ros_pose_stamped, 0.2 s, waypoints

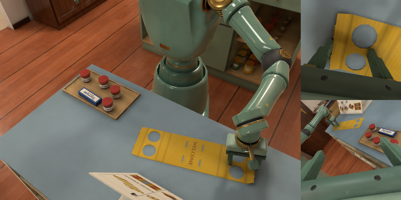R 371 -225 1094, 41 85 -34, 78 -52 -36, 110. L 505 583 799, -4 12 -99, 39 -91 -13, 69. Base. Camera 993 640 1568, -50 -45 -74, -64 77 -4
right_pose: {position: {x: 0.3713, y: -0.2247, z: 1.0938}, orientation: {x: -0.764, y: -0.292, z: -0.418, w: 0.396}}
right_gripper: {position: 0.1100}
left_pose: {position: {x: 0.5047, y: 0.5833, z: 0.7989}, orientation: {x: -0.978, y: -0.198, z: 0.009, w: 0.066}}
left_gripper: {position: 0.0687}
base: {forward: 0.0000, left: 0.0000, turn_left: 0.000}

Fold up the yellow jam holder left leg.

right_pose: {position: {x: 0.3730, y: -0.2229, z: 1.0936}, orientation: {x: -0.764, y: -0.292, z: -0.417, w: 0.396}}
left_pose: {position: {x: 0.5050, y: 0.5833, z: 0.7885}, orientation: {x: -0.978, y: -0.195, z: 0.014, w: 0.074}}
left_gripper: {position: 0.0650}
base: {forward: 0.0000, left: 0.0001, turn_left: 0.000}
